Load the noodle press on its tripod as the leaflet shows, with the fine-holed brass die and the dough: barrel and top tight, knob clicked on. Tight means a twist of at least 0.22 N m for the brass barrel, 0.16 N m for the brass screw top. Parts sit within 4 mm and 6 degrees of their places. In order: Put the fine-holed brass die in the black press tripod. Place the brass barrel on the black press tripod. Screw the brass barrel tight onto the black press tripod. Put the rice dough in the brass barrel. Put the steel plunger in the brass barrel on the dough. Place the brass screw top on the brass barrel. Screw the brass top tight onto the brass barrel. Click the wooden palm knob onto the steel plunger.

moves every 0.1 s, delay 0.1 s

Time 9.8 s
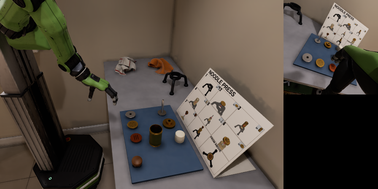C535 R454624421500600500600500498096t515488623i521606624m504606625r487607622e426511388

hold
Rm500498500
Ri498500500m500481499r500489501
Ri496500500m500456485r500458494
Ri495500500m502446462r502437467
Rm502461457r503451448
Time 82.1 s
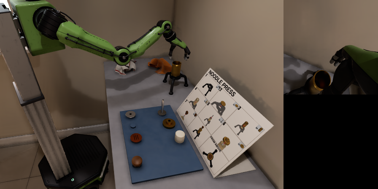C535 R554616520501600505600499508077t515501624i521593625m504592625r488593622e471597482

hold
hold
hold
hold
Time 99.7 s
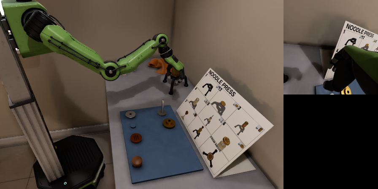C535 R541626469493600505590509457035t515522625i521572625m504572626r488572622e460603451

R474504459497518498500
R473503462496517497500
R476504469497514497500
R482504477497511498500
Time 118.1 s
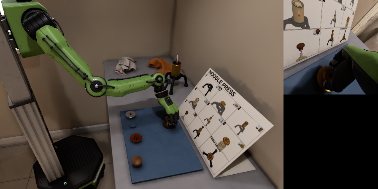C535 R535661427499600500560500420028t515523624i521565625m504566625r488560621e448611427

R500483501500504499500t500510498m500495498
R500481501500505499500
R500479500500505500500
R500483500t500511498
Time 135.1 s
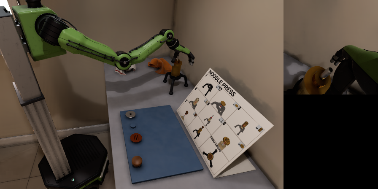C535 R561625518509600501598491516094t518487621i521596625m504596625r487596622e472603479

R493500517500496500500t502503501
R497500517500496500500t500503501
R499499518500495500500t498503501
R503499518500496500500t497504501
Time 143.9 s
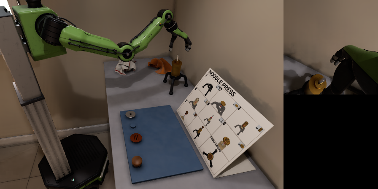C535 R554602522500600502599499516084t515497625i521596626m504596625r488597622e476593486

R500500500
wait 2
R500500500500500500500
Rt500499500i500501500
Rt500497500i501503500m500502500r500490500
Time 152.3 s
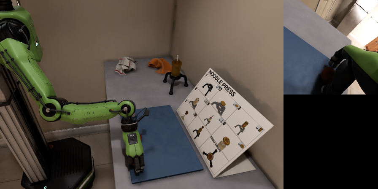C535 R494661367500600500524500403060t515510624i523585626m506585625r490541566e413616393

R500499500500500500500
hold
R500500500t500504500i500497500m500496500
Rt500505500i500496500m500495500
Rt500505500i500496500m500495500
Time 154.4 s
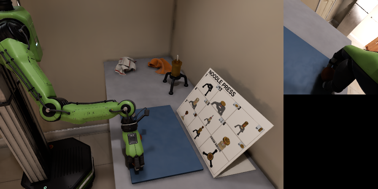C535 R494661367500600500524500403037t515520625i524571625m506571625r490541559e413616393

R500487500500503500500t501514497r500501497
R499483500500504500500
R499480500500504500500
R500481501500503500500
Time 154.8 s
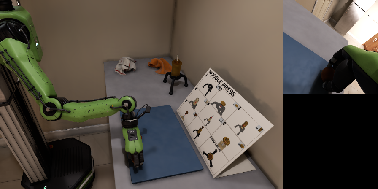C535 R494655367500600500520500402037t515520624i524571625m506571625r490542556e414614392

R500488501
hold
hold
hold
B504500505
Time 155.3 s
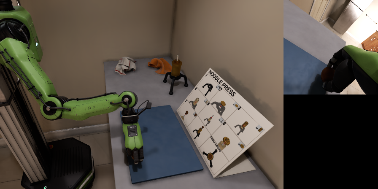C535 R494651367500600500518500402037t515520624i524571625m506571625r490543556e415613392

B516500519
B531501538
R505501503 B543502555
B547503561
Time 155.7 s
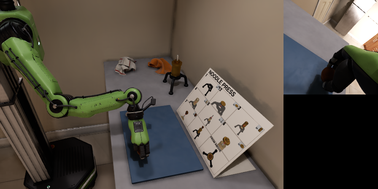C535 R503651376500600500522500403037t515520624i524571625m506571625r490543556e425613397

B544503555
R497498500 B533502540
Rt502514497i499493499r500501500 B517501520
R496498497
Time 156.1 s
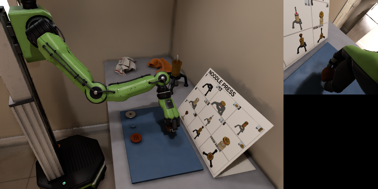C535 R534652411499600500537500407037t515520624i524571625m506571625r490543556e451613419

R497499496
hold
hold
hold
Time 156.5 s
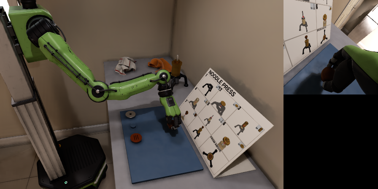C535 R534651411500600500538500407037t516520624i524572626m506571625r490543556e453613420

hold
hold
R499499500
hold
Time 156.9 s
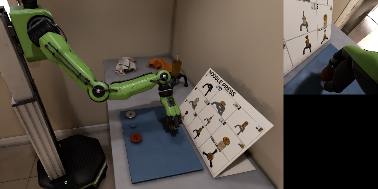C535 R535651412500600500538500407037t516520624i524572626m506571625r490543556e453613420

hold
R502489505501499501500
R505479512502498501500
R510472525504493502500
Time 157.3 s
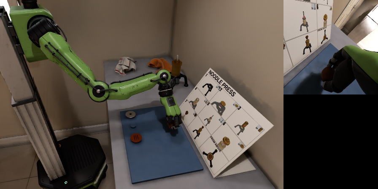C535 R535650412499600500538500408037t516520624i524572626m506571625r490543556e453612420

R514474536505488504500
R516476543506484505500
R517480546506483504500
R517482546506482503500
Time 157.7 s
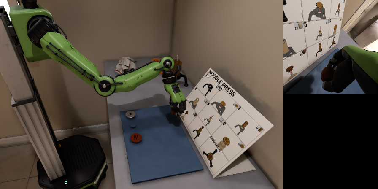C535 R540639426494600506551508415037t516520624i524572626m506571625r490543556e459609428

R516482546505481502500
R515483546504481501500
R515483546504481501500
R514482546503481500500
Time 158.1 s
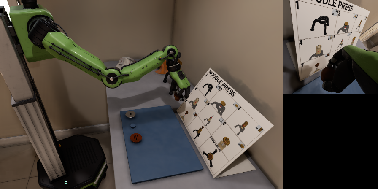C535 R546632445488599511572516432037t516520624i524572626m506571625r490543556e465605440

R513481546503481499500
R511481546502481499500
R510481545502481499500
R510480545501480497500
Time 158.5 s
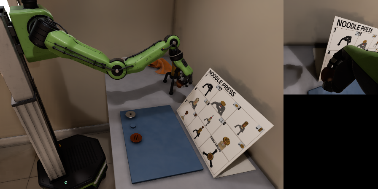C535 R550625464485598511587519455037t516520624i524572626m506571625r490543556e469599451

R509479545501480497500
R507479545500481497500
R506479545500481496500
R504479545500481495500
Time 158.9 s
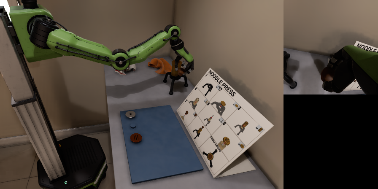C535 R553616482485599507597516482037t516520624i524572626m506571625r490543556e472593462

R503479545499482495500
R502479545499482495500
R502479544499482494500
R500481544498482493500
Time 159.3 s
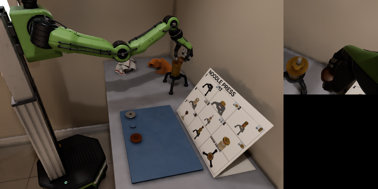C535 R555608501491600503599509509037t516520624i524572626m506571625r490543556e472586472

R499483543498482493500
R498487538498484494500
R498491530498488495500
R499496518499493497500
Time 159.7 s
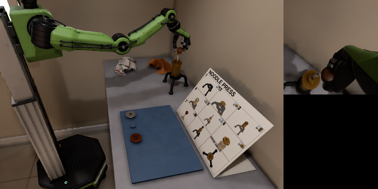C535 R555600518500600498594500533037t516520624i524572626m506571625r490543556e471580481

hold
hold
hold
hold
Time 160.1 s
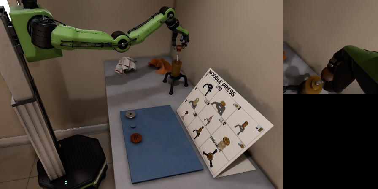C535 R554599522503600497592498539037t516520624i524572626m506571625r490543556e470579483

R499507499501501500500
R499513498501502500500
R500514498501502500500
R500509499
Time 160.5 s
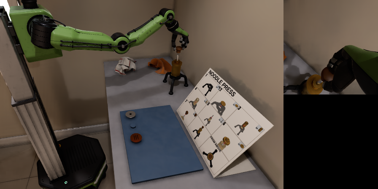C535 R554602522503600498593498538037t516520624i524572626m506571625r490543556e470582483

R499507500
R499506500
R500507500
R500506500
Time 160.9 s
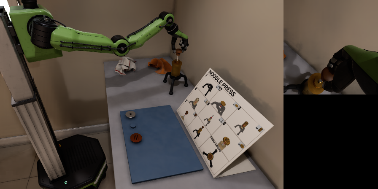C535 R554606522503600499593498537037t516520624i524572626m506571625r490543556e469584482

R500504500
hold
hold
hold
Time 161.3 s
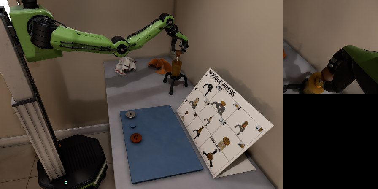C535 R554608521503600499593498537037t516520624i524572626m506571625r490543556e469585482

R500502500t501520495i498489497m500491497
R500505500t501524494i498487497m500489497
R500507500
R500506500t502524494
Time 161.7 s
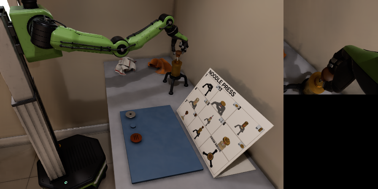C535 R554608521503600499593498537036t516520624i524571625m506571625r490543556e469586482

R500508500
R500509500
hold
hold
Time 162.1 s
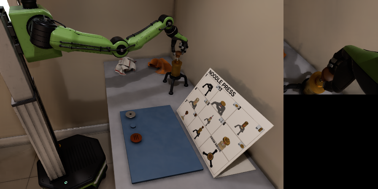C535 R554609521504600499593497537036t515521624i524571625m506571626r490543556e469586482

hold
R501510500
R501512500
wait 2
R501506500
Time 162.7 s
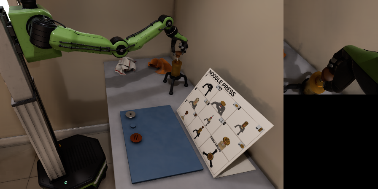C535 R554609522504600499593497537036t515521624i524571625m506571626r490543556e469586482

R501500500
R501496500
R500493500
hold
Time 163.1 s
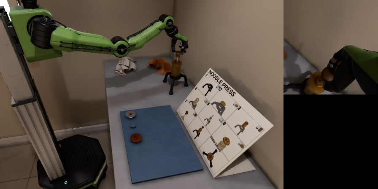C535 R554609521503600498593498537036t516521624i524571626m506571626r490543556e469586482

hold
hold
hold
R500501500
R500503500
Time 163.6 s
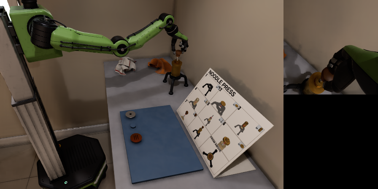C535 R554607521503600498593498537036t515521624i524571626m506571626r490543556e469585482

R500505500
R500504500
hold
hold
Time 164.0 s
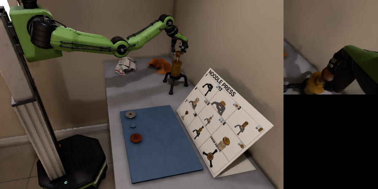C535 R554609521503600499593498537036t516521624i524571626m506571626r490543556e469586482

Rt501513498i499493499m500494498
R500500500t500499500i500499500m500499500
Rt500499500i500501500m500501500
R500499500t500498500i500503500m500503500
R500498500t500497500i500504500m500504500
R500495500t500493500i500508500m500509500r500499502
R500488501t500489500i500512500m500513500r500498506
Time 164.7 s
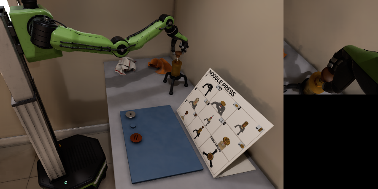C535 R554608521503600499593498537042t515517624i524575626m506574626r490543556e469586482

R500479501t500492500r500497507
R499471500501501502500r500498506
R496467498500502504500r500499504
R485466493499502505500
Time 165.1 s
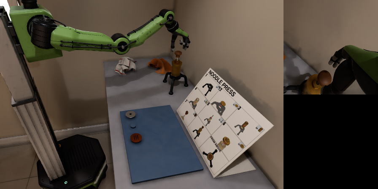C535 R554601522502600499593499536064t515508625i524586626m506586626r490540563e470581483

R473469488499502505500
R466476486498501504500
R465483486
R469492488498500502500
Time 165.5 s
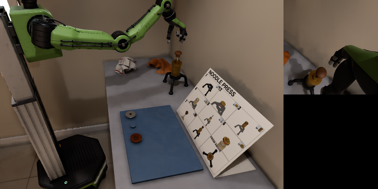C535 R545588517496600498594505534065t515507624i524586626m506587626r490540565e470580482

R476498491r500500501
R487500495
R495501499
hold
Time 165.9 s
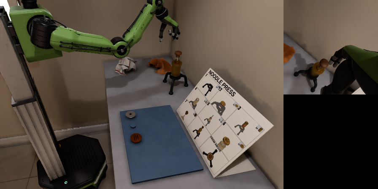C535 R535585513495600496594506534065t515507624i524586626m506587626r490540566e469586481

hold
hold
hold
hold
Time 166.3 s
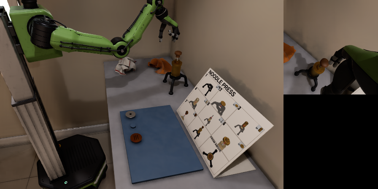C535 R535586513494600496594507534065t515507624i524586626m506587626r490540566e469586481

hold
hold
hold
hold
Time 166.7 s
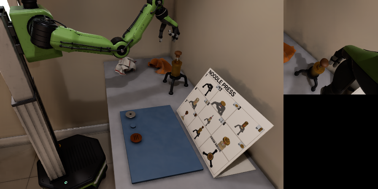C535 R535586513494600496594507534065t515507624i524586626m506587626r490540566e469586481

hold
hold
hold
hold
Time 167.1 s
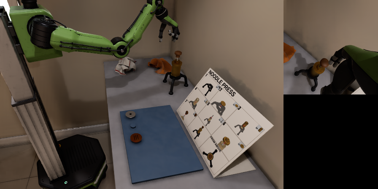C535 R535586513494600496594507534065t515507624i524586626m506587626r490540566e469586481

done
